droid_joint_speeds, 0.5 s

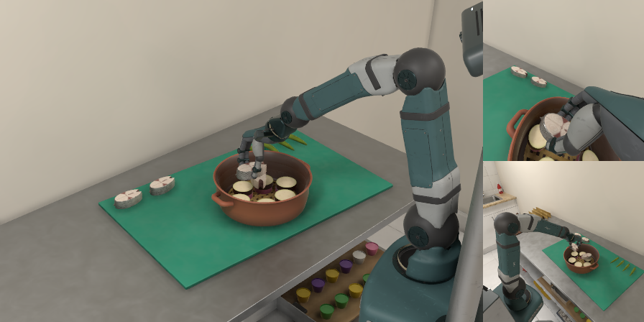R joints 13 7 121 12 23, 563 -86 152, 13 21 -97, 86 -51 1, 38, tips 15 13 125, 21 66 126, 4 66 126. Torso joints 586. Base. Camera -178 1218 1080, 43 -74 -52, -86 -50 0

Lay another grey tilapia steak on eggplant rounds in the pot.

[0.10, -0.14, 0.30, -0.16, -0.01, 0.75, 0.000, 0.000, 0.000, 0.000, 0.000, 0.000, 0.000, 0.000, 0.000, 0.000, 0.000, 0.000, 0.000]
